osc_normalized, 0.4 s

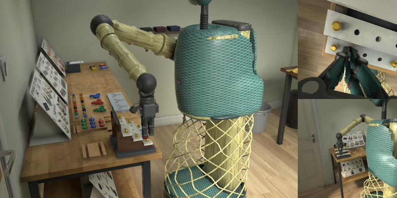R 511 243 76, 1 0 -100, -18 -98 0, 5. Base. Camera 1031 1366 711, -40 -84 -36, -90 44 -3

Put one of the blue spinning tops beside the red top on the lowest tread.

[0.001, -0.001, 0.007, 0.000, 0.000, 0.000, 0.65, 0.000, 0.000, 0.000]
